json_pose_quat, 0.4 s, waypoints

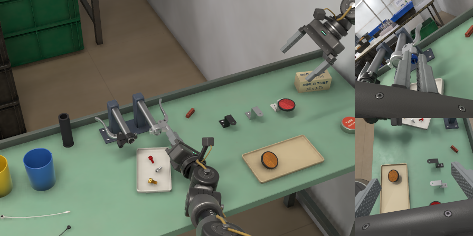R 410 -473 294, 56 48 -68, 75 -64 17, 110. L 698 -253 110, 70 -71 -5, -49 -44 -75, 10. Camera 252 867 1305, 26 -68 -68, -93 -36 0
{"right": {"position": [0.410, -0.473, 0.294], "rotation": [0.096, -0.817, -0.413, -0.390], "gripper": 0.110}, "left": {"position": [0.698, -0.253, 0.110], "rotation": [0.021, -0.494, 0.530, -0.689], "gripper": 0.010}}

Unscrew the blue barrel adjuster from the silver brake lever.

{"left": {"position": [0.697, -0.253, 0.110], "rotation": [-0.154, -0.610, 0.390, -0.672], "gripper": 0.000}}
